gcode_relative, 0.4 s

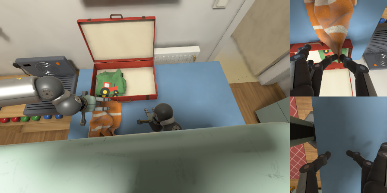R 273 -58 82, -2 14 -99, 100 8 0, 40, tips 0 -30 145, 23 103 129, 0 28 147, -23 103 129. L 403 241 183, 42 0 -91, 16 98 7, 1, tips 0 11 145, 23 -78 145, 0 -8 147, -23 -78 145. Base. Head -5 64. Camera 115 -4 805, 44 -4 -90, -8 -100 0

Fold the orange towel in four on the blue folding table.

T1 G91 G1 X0.0 Y0.0 Z0.0 A0.0 B0.0 C0.0 S39.4
T2 G91 G1 X9.6 Y18.9 Z-0.3 A0.0 B0.0 C0.0 S0.0
M100 (base) -10.6 -18.6 0.0
